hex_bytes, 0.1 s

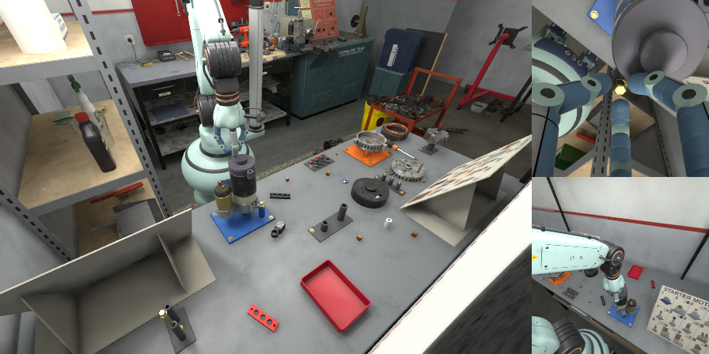R -102 399 602, 0 100 0, -70 0 -72, 19, tips 0 -18 147, 14 8 146, -16 9 147. Base. Camera 658, -1 65 76, 100 1 0

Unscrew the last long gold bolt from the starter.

8008008007F780BACADDD800800800800800800800800800800800800
